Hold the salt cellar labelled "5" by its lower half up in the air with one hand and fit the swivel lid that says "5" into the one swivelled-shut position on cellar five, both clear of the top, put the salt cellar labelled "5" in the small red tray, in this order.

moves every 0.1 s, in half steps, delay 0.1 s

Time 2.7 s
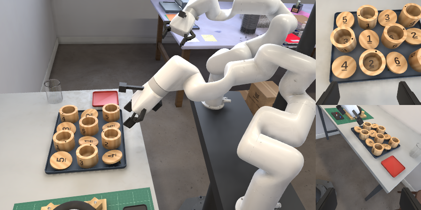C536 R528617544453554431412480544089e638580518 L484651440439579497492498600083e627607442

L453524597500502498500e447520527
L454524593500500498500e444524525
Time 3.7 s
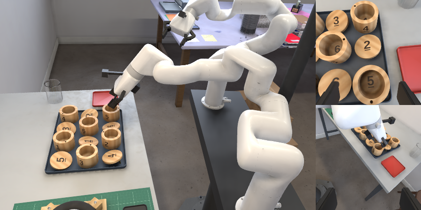C536 R528617544453554431412480544089e638580518 L465661480443582496493500600083e601617451

hold
hold
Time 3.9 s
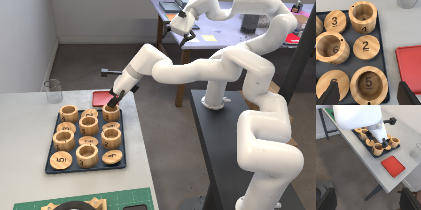C536 R528617544453554431412480544089e638580518 L464661480443582496493500600083e600617451

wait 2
L500500500
R493506496 L498508500
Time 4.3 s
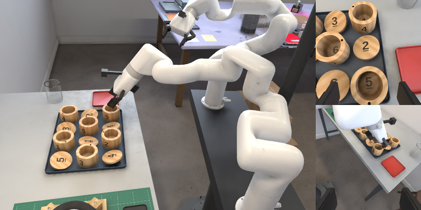C536 R528617544453554431412480544089e638580518 L464661480443582496493500600083e600617451

R485512489498498499500 L496516501
R471524480495494497500 L494526499
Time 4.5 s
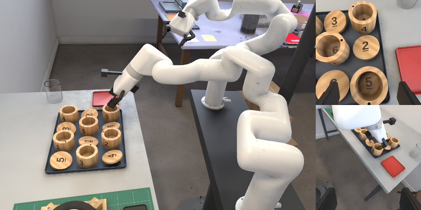C536 R527617543453554430412480543089e638580518 L464662480443582496493500600083e600617451

R459530475495492497500 L494530501
R445540466493490496500 L494534501
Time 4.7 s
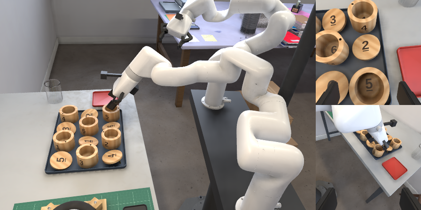C536 R524620541456554428411482542089e637578521 L463665480443582496493500600083e599618451

R438546461493490496500 L494534499
R433550458491488496500 L491526498
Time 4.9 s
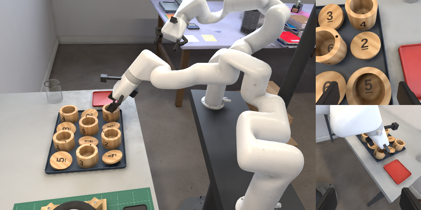C536 R518624537459553425409485538089e633574525 L463668481443582496493500600083e598620451

R435548458491490498500 L495524497500500500481
R433550458491490496500 L497512503
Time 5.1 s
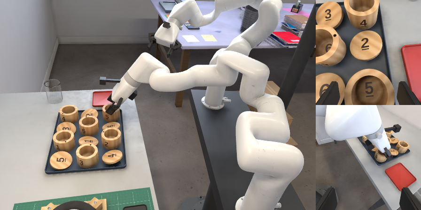C536 R511629533464551422407487535089e626568531 L462671480443582496493500600083e598621452

R434550456491490496500
R432550456491488496500
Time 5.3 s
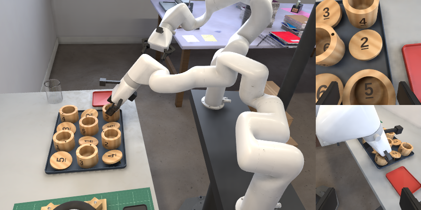C536 R504634529468549419406490531089e617564537 L462672480443582496493500600083e597621452

R435550458491488496500
R431548461493490497500
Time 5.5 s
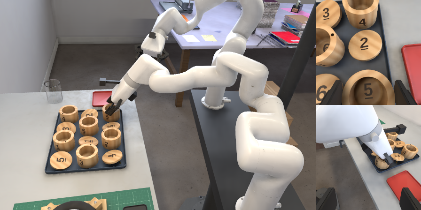C536 R498639524473547416404492527089e605561541 L462672480443582496493500600074e597622452

R433550458493490496500
R434548456491490496500
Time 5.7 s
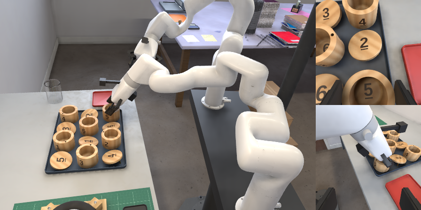C536 R491644520477545414403495523089e594560544 L462672480443582496493500600074e597621452

R435550460491490496500 L500500500
R442542464493492497500 L500496500
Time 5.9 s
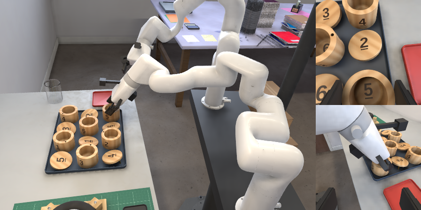C536 R484650515482543411402498519089e582561546 L462672480443582496493500600074e597621452

R450534471493492497500 L500486500
R464526478 L500468500
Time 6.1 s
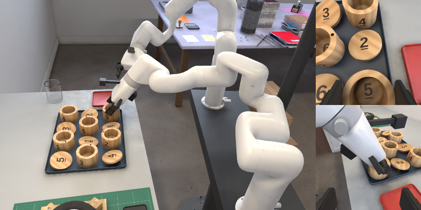C536 R478654512485541410401499516089e572563548 L462672480443582496493500600074e597621452

R476516485498498499500 L500452500
R488506494498500500500 L500436500500502500500
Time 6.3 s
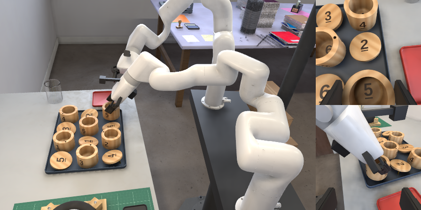C536 R475656510487539409401500514089e566566548 L462668480442582496493500600074e598620451

L500426502500506498500e501472494
R500500502500500500500 L502424501500514500500
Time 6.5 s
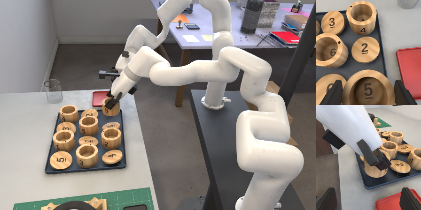C536 R474657509488539409401500514089e564567548 L462662480442582496494500600074e598618451

L505436505500526500500
R500500500 L508454506500540500500
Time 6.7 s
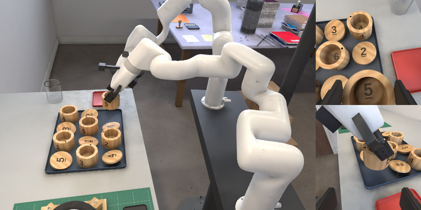C536 R474657509488539409401500514089e564567549 L462654481442582500500500600074e598615450

L508464508500552500500
L510476508500560500500
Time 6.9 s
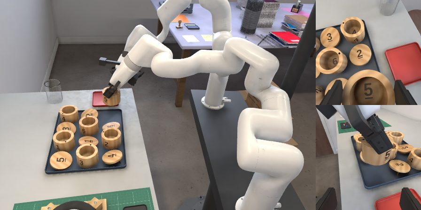C536 R474657509488539409401500514089e564567549 L463649481443582509516500599074e599609448

L511480510500564500500
L511480510502564500500
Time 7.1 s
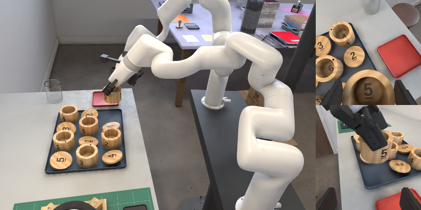C536 R474657509488539409401500514089e564567549 L464647483446582521537501593074e599603446

L512482509500564498500
L515486511500566498500e467452465
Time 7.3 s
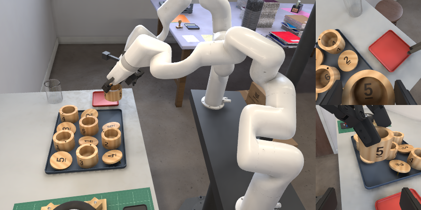C536 R474657509487539409401500514089e564567549 L465645484453582533557500582074e597596442

L512484509500566500500
L512486509502566500500
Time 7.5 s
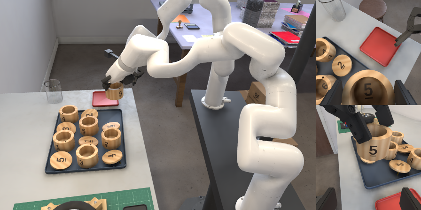C536 R474657509487539409401500514089e564567549 L467644485462582542575500566074e594591438

L512486509502564500500
L513490513500564498500
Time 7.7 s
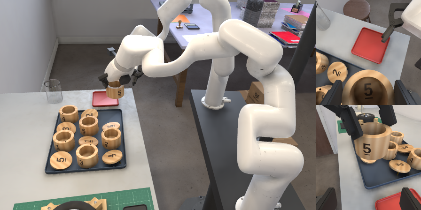C536 R474657509487539409401500514089e564567548 L468642486472582551588500548074e590587435

L515492519500560498500
L513494530500556500500
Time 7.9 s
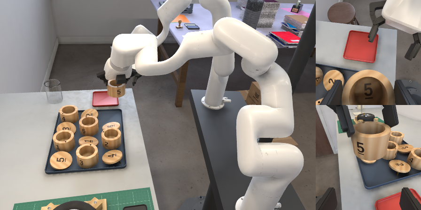C536 R474657509487539409401500514089e564567549 L469642487485582555596500527074e584585432

L513500540500550500500
L514508550500540498500
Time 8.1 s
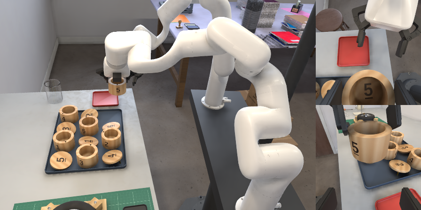C536 R474657509487539409401500514089e564567549 L471641491495582557600501508074e579586430

L511508549500530498500
L507504539502520500500
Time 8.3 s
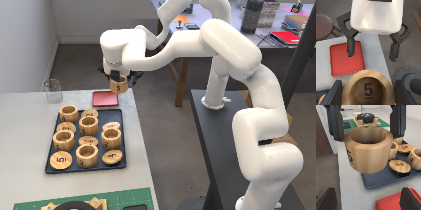C536 R474657509487539409401500514089e564567548 L472642496503582557600500495074e574588431

L504504528502512500500
L501502512502506500500
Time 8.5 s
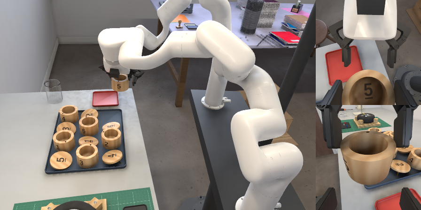C536 R474657509487539409401500514089e564567548 L473642500507582557599500488074e570591431

hold
hold
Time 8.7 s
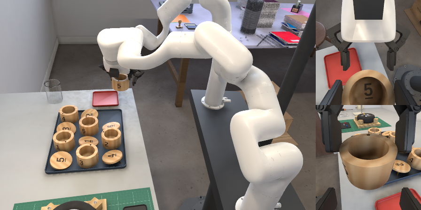C536 R474657509487539409401500514089e564567548 L473642501508582557599500486074e569592431

L500500500
hold
R499498496500500500496
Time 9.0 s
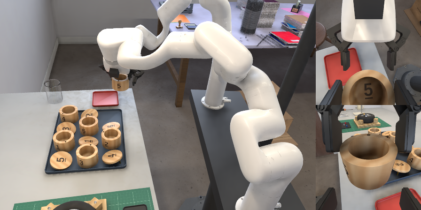C536 R474657509487539409401500514089e564567549 L473643501508582557599500486074e569592431

R497494488
R496486476
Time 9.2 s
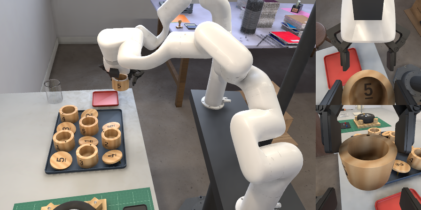C536 R474657509487539409401500514087e564567548 L473643501508582557599500486074e569592431

R496480464
R495478460
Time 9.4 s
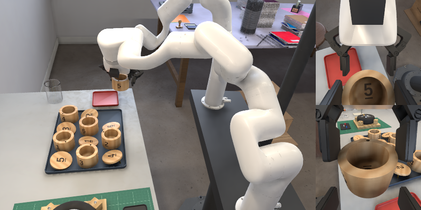C536 R474655506487539409401500514085e564566548 L473643501508582557599500486074e569592431

R495480462
R496484474
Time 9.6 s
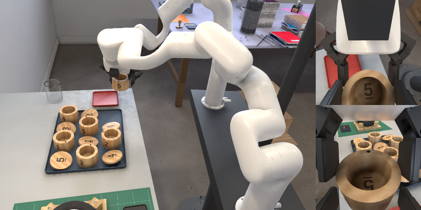C536 R473653502488539409401500513085e565566547 L473642501508582557599500486074e569592431

R498490482
R500496490500500500479
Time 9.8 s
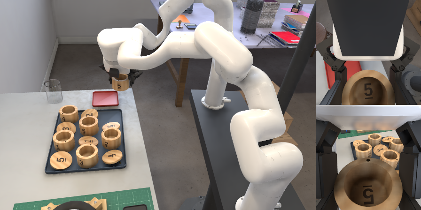C536 R473651499488539409401500514085e566565546 L473642501508582557599500486074e569592431

hold
R500498500
